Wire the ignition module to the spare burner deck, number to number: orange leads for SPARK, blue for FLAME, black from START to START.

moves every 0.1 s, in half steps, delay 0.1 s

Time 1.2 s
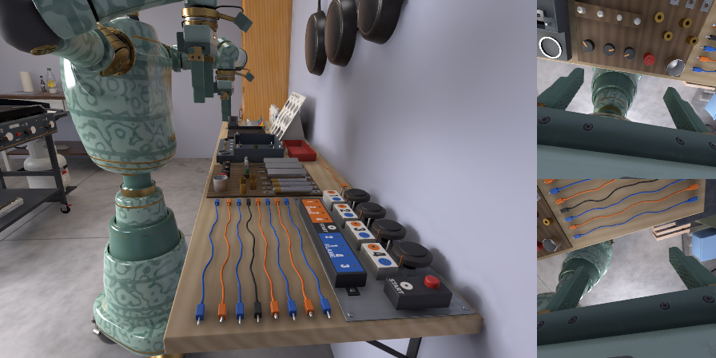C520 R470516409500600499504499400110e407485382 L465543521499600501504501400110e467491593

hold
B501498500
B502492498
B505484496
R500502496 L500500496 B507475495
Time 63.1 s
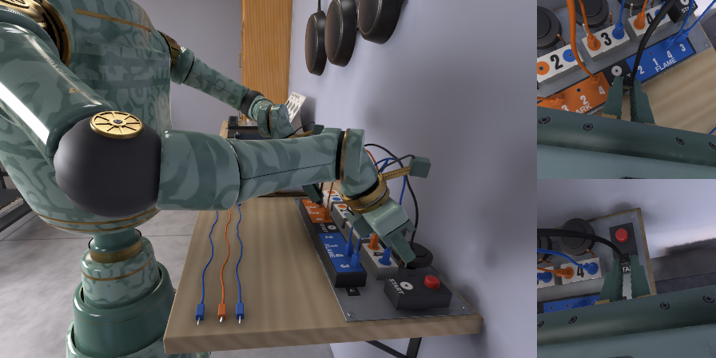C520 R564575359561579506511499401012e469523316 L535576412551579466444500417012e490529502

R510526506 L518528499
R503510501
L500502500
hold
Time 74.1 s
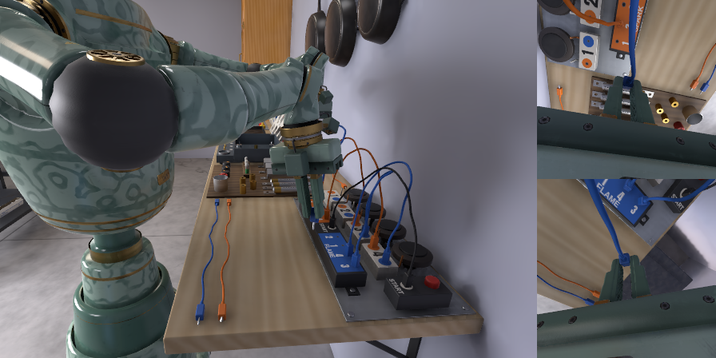C520 R526561370521598495583479448012e472510313 L533553455501600494400500490012e491507518

R530500538533516485500 L547504474466500496500e493540492
R527506540531516485500 L543510470468500495500
R523512542531518485500 L536518466468500495500
R521516543533518485500 L534524466466500496500
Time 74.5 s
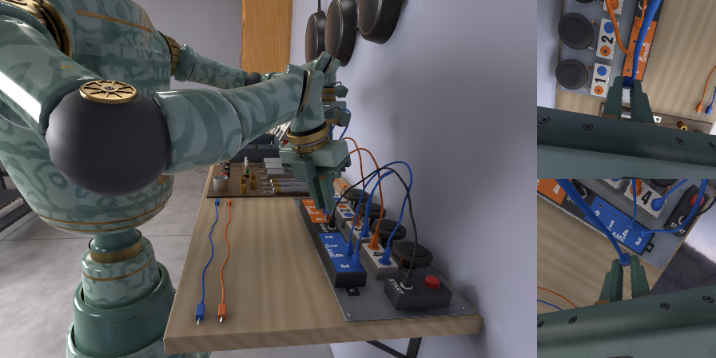C520 R532561378532594514574485434012e470516313 L543554450503595470400500490012e490514516

R519520544533516485500 L530532463466500496500
R518526545533516485500 L526540461466498496500
R518536549529516486500 L523552455469498497500
R519546556526514488500 L523568446473500496500
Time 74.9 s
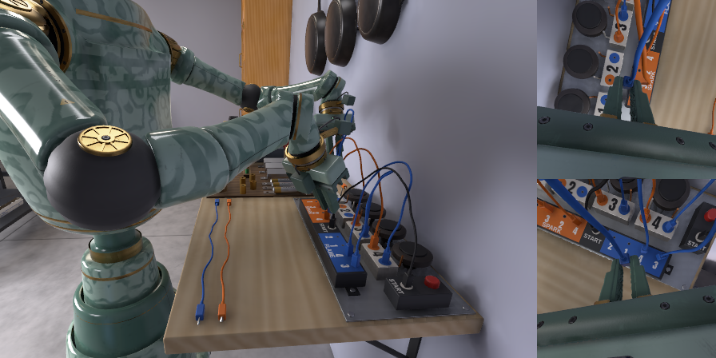C520 R537566388544584530563495423012e467525314 L549561442506585448401500489012e488523513

R520554557519510492500 L521580443483500498500
R519556547 L518582449
R514548534 L513570461
R509536520 L506552474
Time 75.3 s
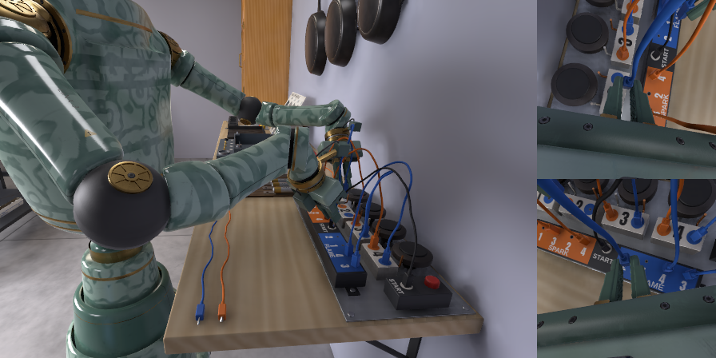C520 R541578398550579536559500419012e466534322 L554577432506579439401500490012e487533503

R505522509 L503530485
hold
R498502501 L498502496
L497500499
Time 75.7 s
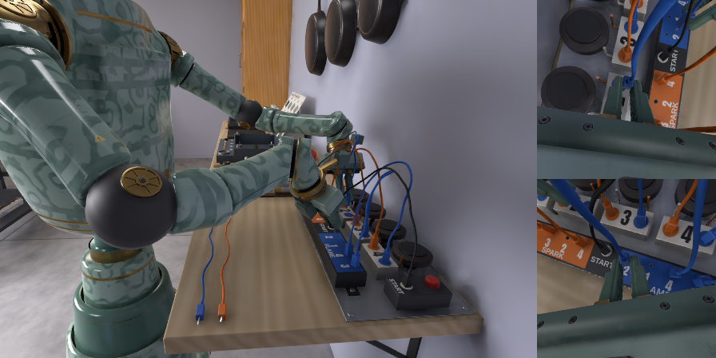C520 R542582400550579536559500419012e466537325 L555583430507579439401500489012e488535497

hold
hold
hold
hold
R503508501 L507504501
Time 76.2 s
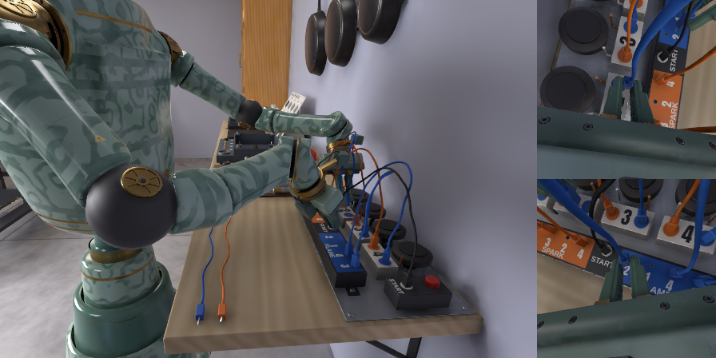C520 R542582400550579536559500419012e466537325 L555583430507579439401500489012e488535497

R505516502 L514510504
R507514501 L510506501
R509506500 L504502500499500498500
R507500501 L500502500
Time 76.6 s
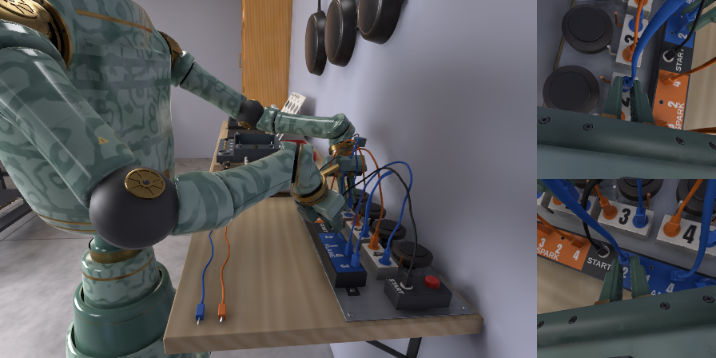C520 R543584400549579536559500419012e466538327 L557584430507579439401500489012e488534495

L499506498
R503504501 L500510496
R504510503 L501514493
R502522504 L500524496
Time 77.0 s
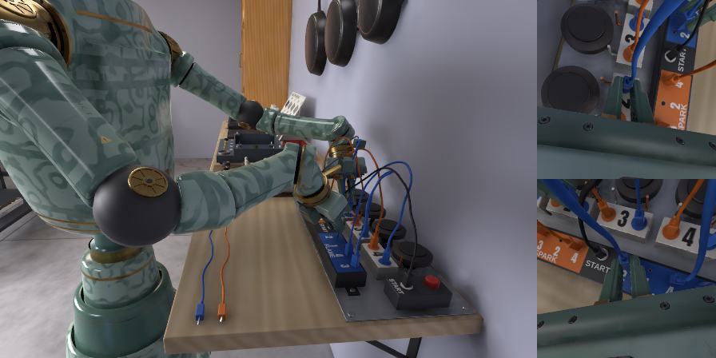C520 R544585400550579536559500419012e467538328 L557586429507579439401501489012e488535494

R500534500 L500534500
R500538500 L500538500
R502540499500500500500 L500542500
R502536499 L500536500
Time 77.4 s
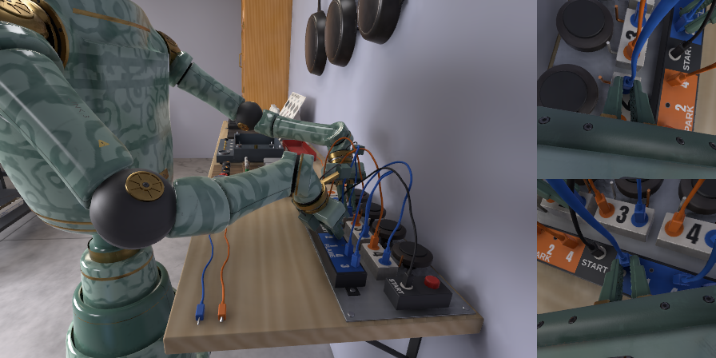C520 R544588401551578537559499419012e466539329 L557590429508578438401501489012e488536492

R502534499 L498534501
R502522499 L500522500
R502508499 L500510500
R502502499 L498502501
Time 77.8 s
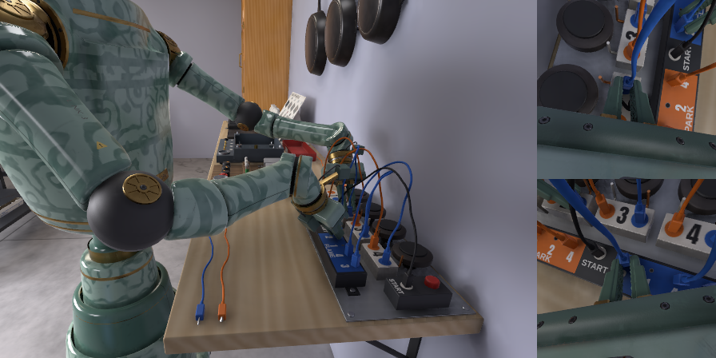C520 R544588401552577537559500419012e465540328 L557590429507578438401501489012e488536492

R502498499 L498498501
hold
hold
R500498500498500501510 L498498501501500502510
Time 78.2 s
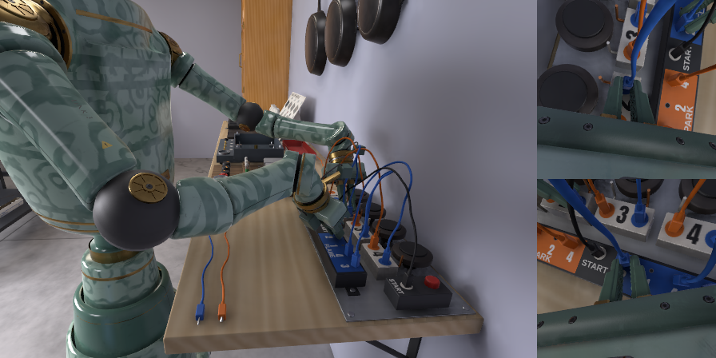C520 R544588401550579537559500419012e466539328 L557590429507579439401501489012e488536493

R500498500500500500509 L498498501501500502509
hold
hold
R496496497 L498494501
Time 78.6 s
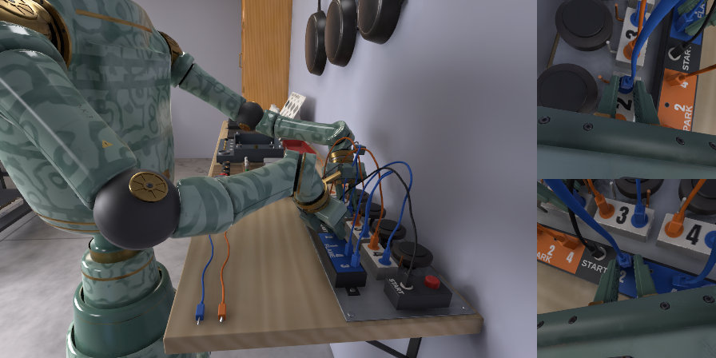C520 R545588401550579537559500419021e466539329 L557589429506579439401500489021e488536492

R490484490 L489478513
R481472481 L476460527
R470462466 L448450535504500500500
R462462455498500501500 L422448536512500500500
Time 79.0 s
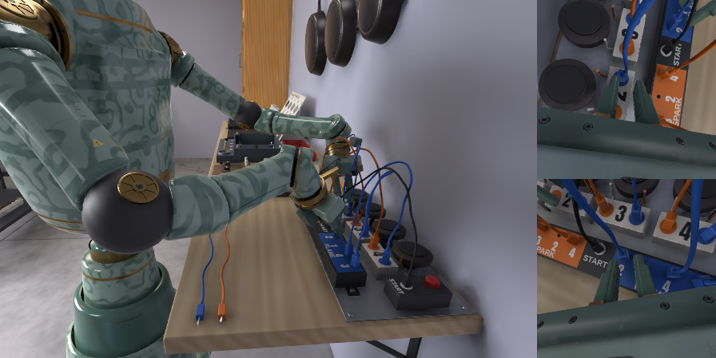C520 R542584398550578537559500419021e465538325 L554584433507579439401500489021e487536498

R455468447496500502500 L404456532522500502500
R452476446495496503500 L399468528530502504500
R452482446485492506500 L400478525535502506500
R451486444476488511500 L402484526538500507500
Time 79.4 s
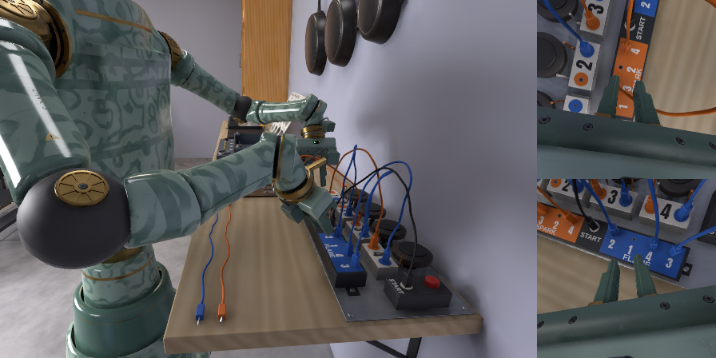C520 R533578387548580535560498420021e459534314 L534575439506589454401501489021e481533515

R452490449471484514500 L408490523535500506500
R454494452467482515500 L416494521532502505500
R455496454467482515500 L419498519531502506500
R453498455467482515500 L417500520531500506500
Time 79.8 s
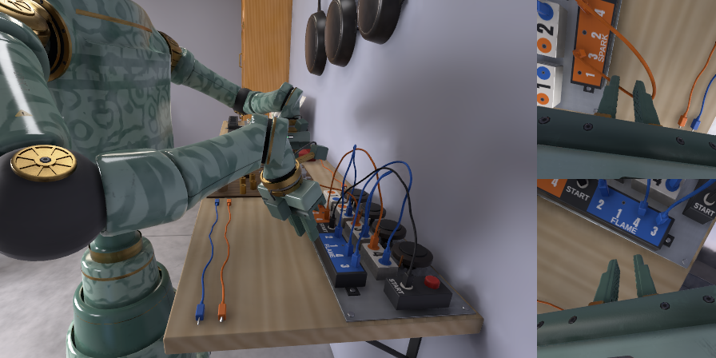C520 R523576376537590521569488429021e458527307 L516573444504597477401502489020e481527521

R450498454466482516500 L415502519531500506500
R447498456466482516500 L402502521530502509500
R441498459466482514500 L387504523529502511500
R498488517508506493500 L479492507500500500500 B500500501
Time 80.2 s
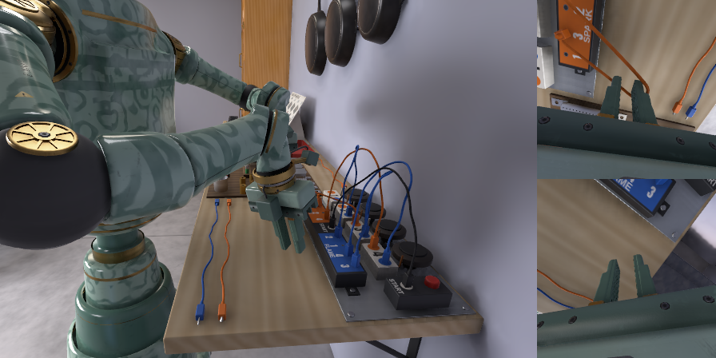C520 R515577365525597503579482442021e459522304 L510575446508600494401507490016e484524520

hold
R510494518511506494500 L477496504
L473498496
L471494502501500511500
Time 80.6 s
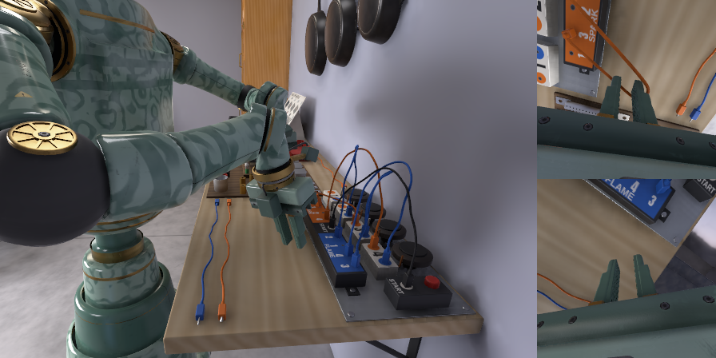C520 R517576369529595509577483438021e459522304 L511574446511599494401510489017e483524520

hold
L478498505
L479498500
L481496499
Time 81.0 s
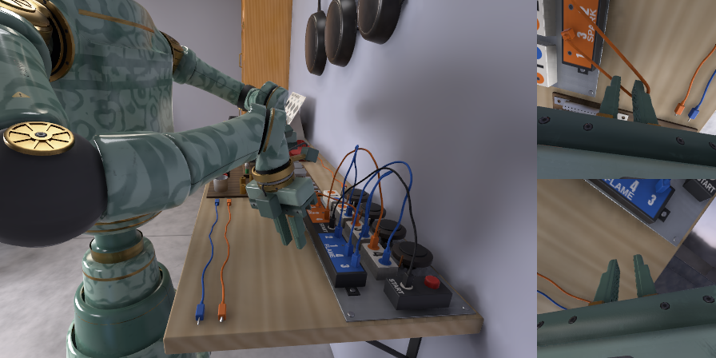C520 R517576369529595509576482438021e459522304 L510574447510599494401509489018e483524520

L484496500
L487498500500500504497
L488498500
L491498500500502504497
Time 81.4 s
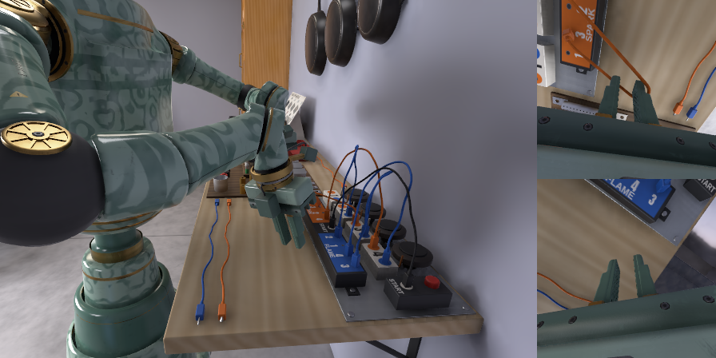C520 R517576369529595509576482438021e459522304 L510574447509599494401508488019e484524520

L496498500
hold
hold
hold
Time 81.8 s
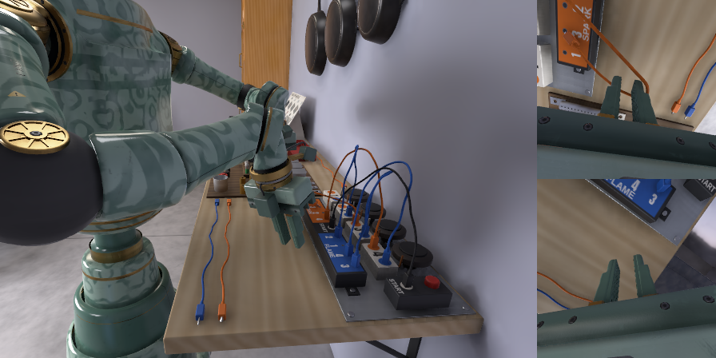C520 R516575369529595508576482438021e459522304 L509574447507600494401507489016e484524520

L507500496500500500505
L513500495
L519500497
L520498496
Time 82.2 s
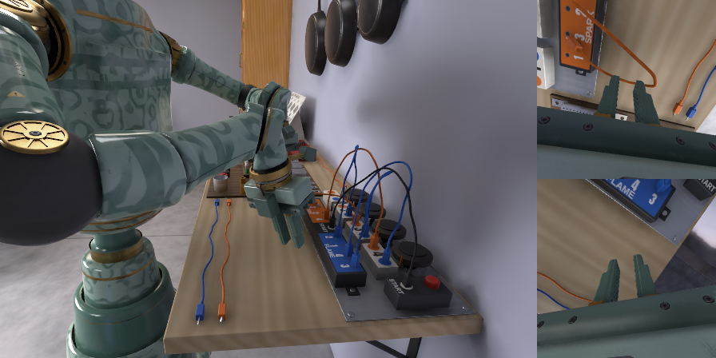C520 R516575369529595508576482438021e459522304 L511574446507600494401507489021e485524519

L519492494
L515486494
L511480496
L506476499
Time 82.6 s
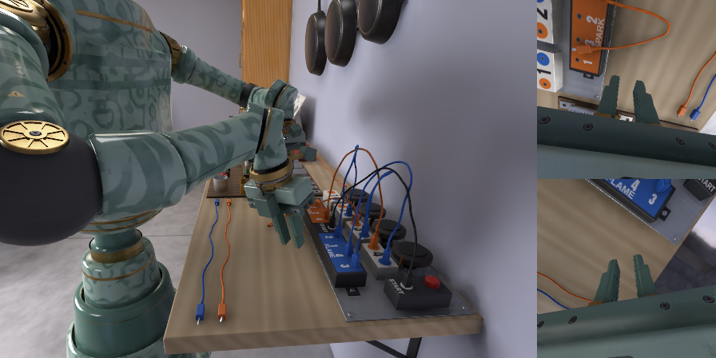C520 R516575369529595508576482438021e459522304 L515572445507600494401507489021e486523517

L504472500
L503474501
L500484500
hold
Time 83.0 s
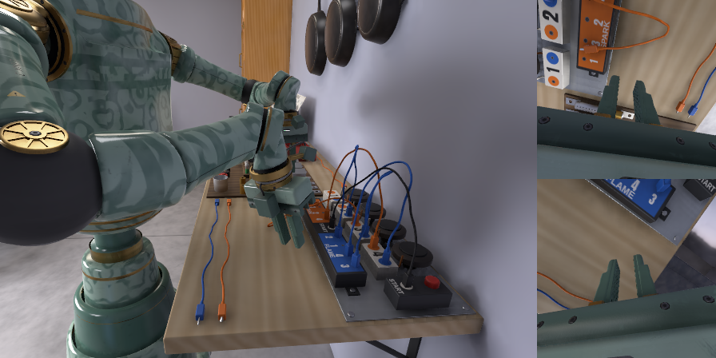C520 R516575369529595508576482438021e459522304 L516567445507600494401507489021e488520516

hold
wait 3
L499498498
hold
hold
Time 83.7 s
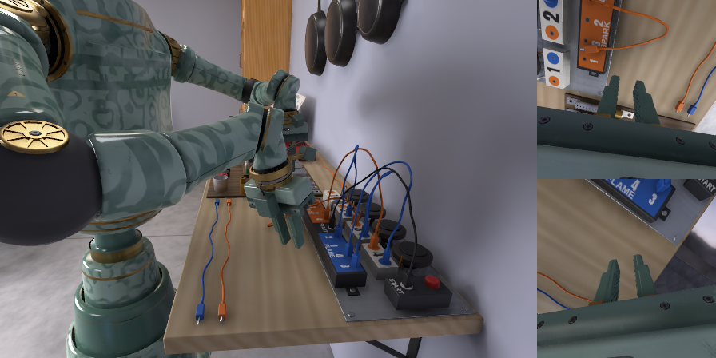C520 R516575369529595508576482438021e459522304 L516567445507600494401507489021e488519516

hold
L511508499507508496500
L523516496513516495503
L527516495519522492500
L523512496522526490500
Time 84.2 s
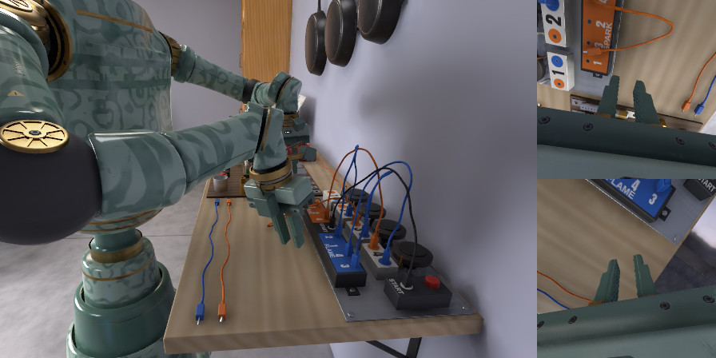C520 R516575369529595508576482438021e459522304 L518569444509600498401509495021e490520514

L519512497523526488500
L519512497523526488500
L519512497523528488500
L517512498524528489500e507512471
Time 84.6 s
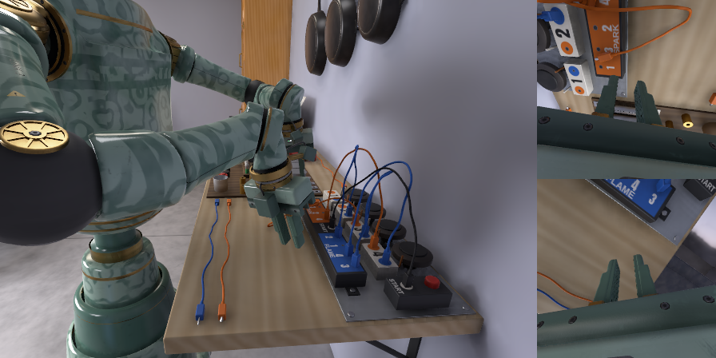C520 R516575369529595508576482438021e459522304 L523572443518598512403516516024e493520507

L515512499524528489503
L515512499523526488500
L514510497523526488500
L512512498524528489500
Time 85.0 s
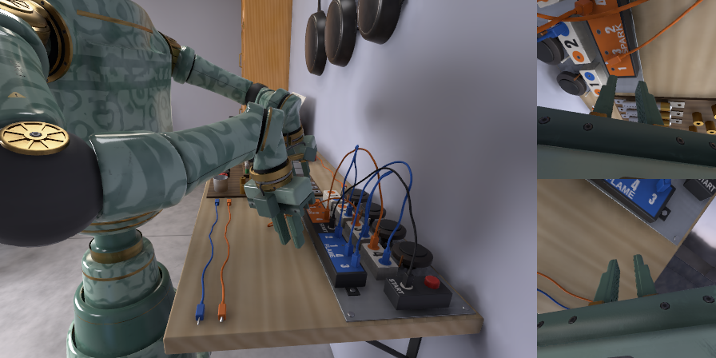C520 R516575369529595508576482438021e459523304 L527575443529593524410518539027e494522501

L513512500524528489500
L512510498523526488500
L511510499521526489500
L511512499523528488500
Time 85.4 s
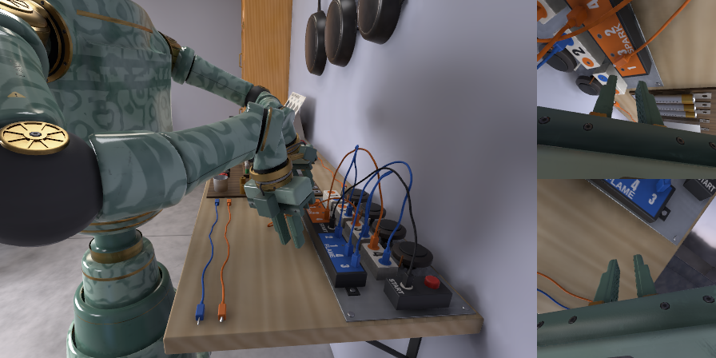C520 R516575369529595508576482438021e459523304 L530577443542585532421517559027e494524497

L511510499523528488500
L509510500524528489500
L507510501524526489500
L507512501521526489500
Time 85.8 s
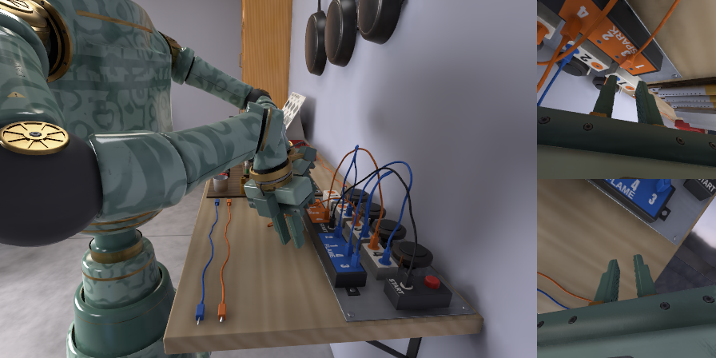C520 R516575369529595508576482438021e459523304 L532580442555575535436511576027e494526494

L509512500521528489500
L509512500522526490500
L509514500519520492500
L508518502511514494500
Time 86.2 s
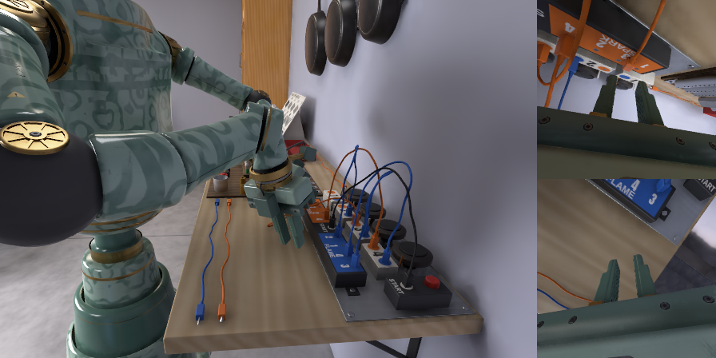C520 R516575369529595508576482438021e459523304 L534582442568565535453502588027e494527493

L505512502505508497500
hold
hold
hold
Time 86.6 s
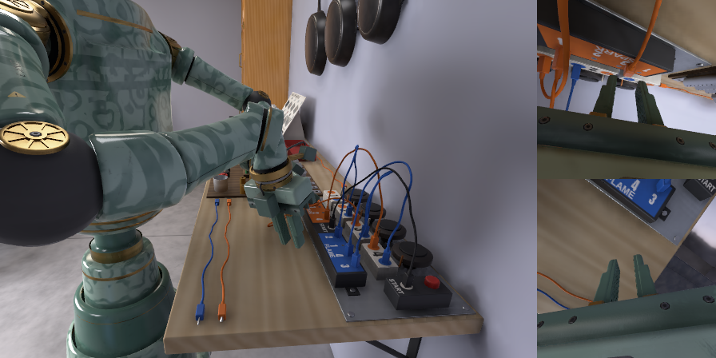C520 R516575369529595508576482438021e459523304 L535585442572561533459498591027e494527493

L505510504497500499497
L510518506495502498500
L507520505
L501514502
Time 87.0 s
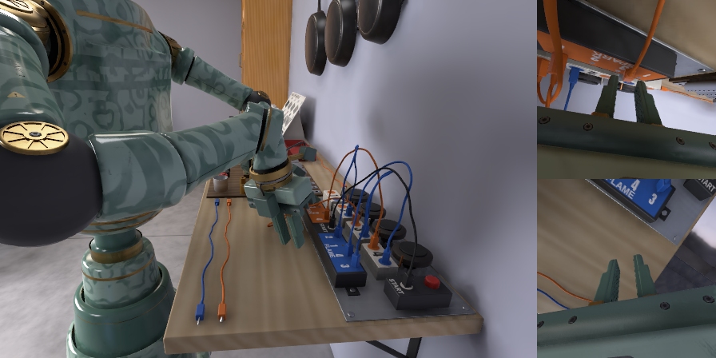C520 R516575369529595508576482438021e459523304 L537587443572561532460500592024e493527494

L497510499
hold
L500502500
L500500500500500500476
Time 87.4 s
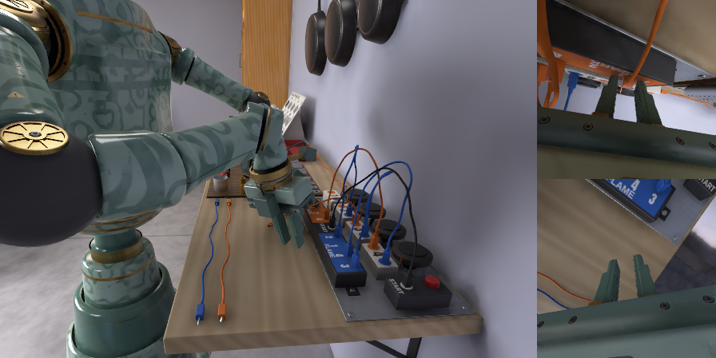C520 R516575369529595508576482438021e459523304 L537589443572561531460500592024e493528494

hold
hold
hold
L498496501
L496480502498500501500
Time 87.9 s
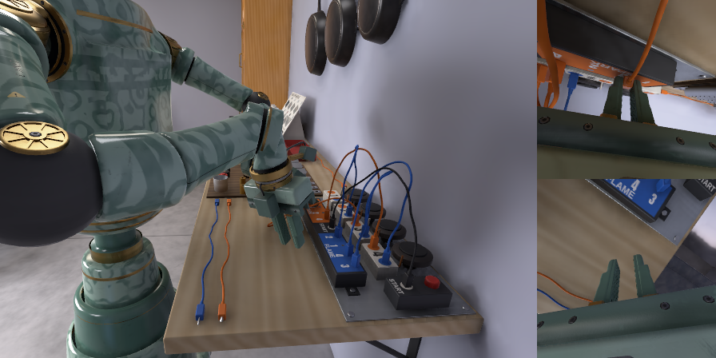C520 R516575369529595508576482438021e459523304 L537589443572561531460500592012e493528493

L496464502495498503500
L497464504486490508500
L497474504478484510500
L499482503474480512500
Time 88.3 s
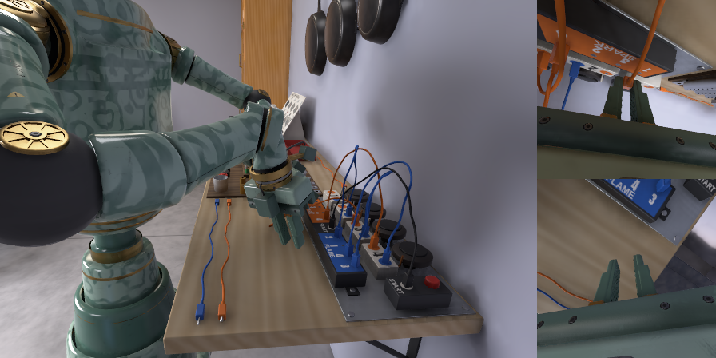C520 R516575369529595509576482438021e459523304 L536584444570565530457504590012e494526496

L499488503473480513500
L499490503471480514500
L499490503471480514500
L499490503471480514500
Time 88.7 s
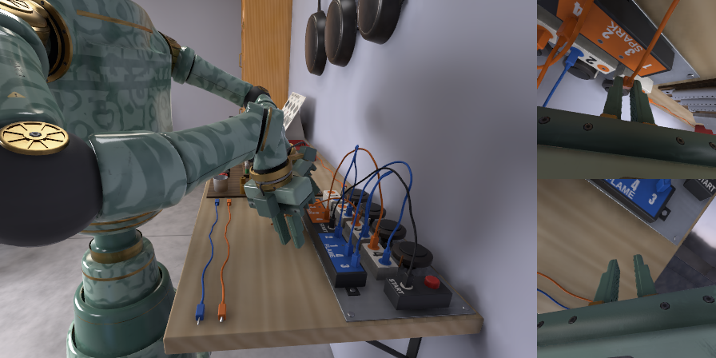C520 R516575369529595509576482438021e459523304 L536581444559577526444516581012e493524501

L498492501471480514500
L500494500471480514500
L500496500473480513500
L502496499473480513500
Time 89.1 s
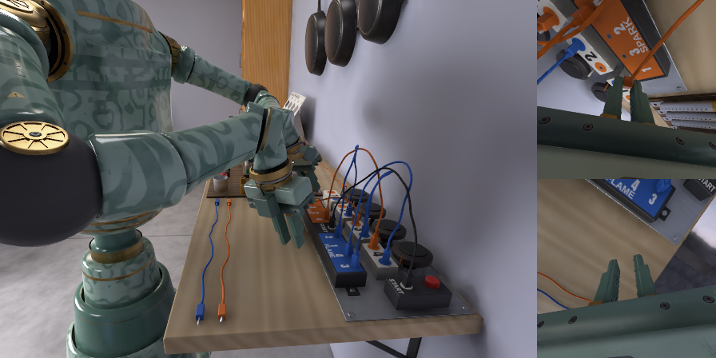C520 R516575369529595509576482438021e459523304 L536580444547587516430526567012e492523506

L502496499471480514500
L501496502472480515500
L501498502472480515500
L502498499471480514500
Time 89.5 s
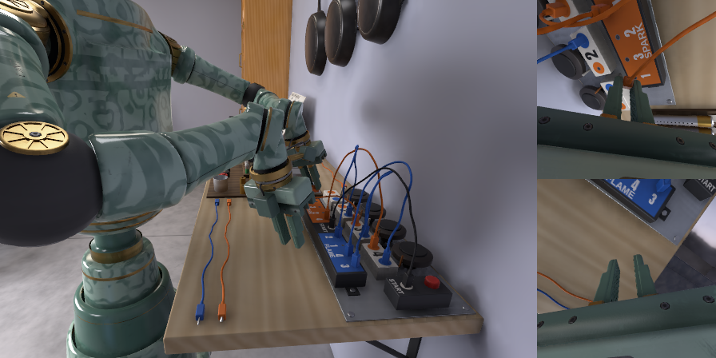C520 R516575369529595509576482438021e459523304 L536579444537593504418530549012e491522510

L503498496473480513500
L504500498473480513500
L504502498471478514500
L504502498471480514500
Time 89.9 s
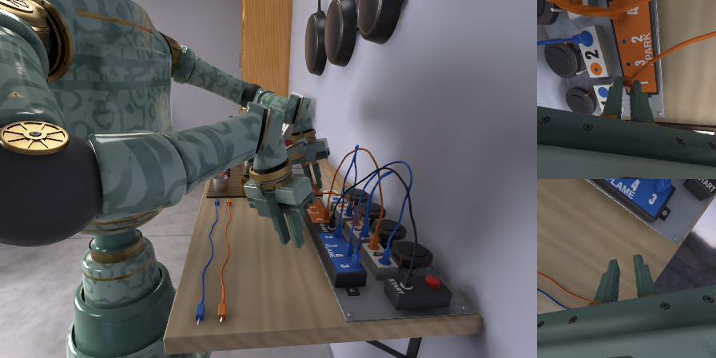C520 R516575369529595509576482438021e459523304 L537579444528596490409529530012e488523514

L504500498471480514500
L503502496473480513500
L503502496473480513500
L503504496471480514500
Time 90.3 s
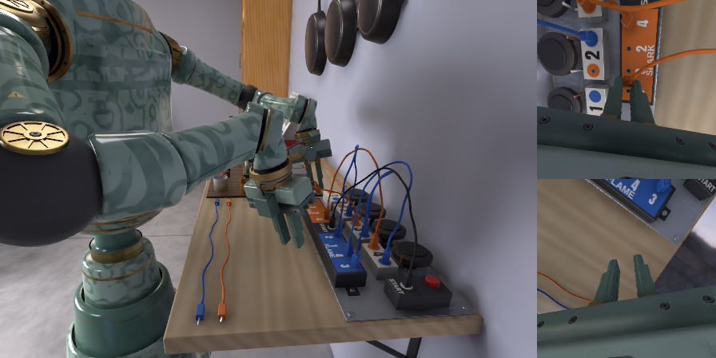C520 R516575369529595508576482438021e459523304 L538580443521594474403524509012e485525518

L504504498471480514500
L504504498471480514500
L503504496472480511500
L503504496473480513500
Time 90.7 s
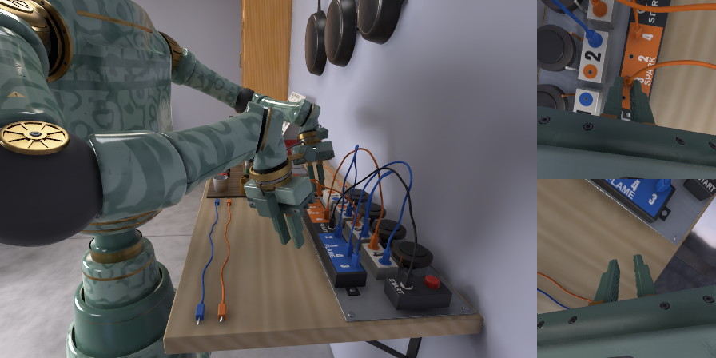C520 R516575369529595508576482438021e459523304 L539581442517589457401514490012e481527521

L501506497473480513500
L503510496476484511500
L503514496483488507500
L500510496491494505500
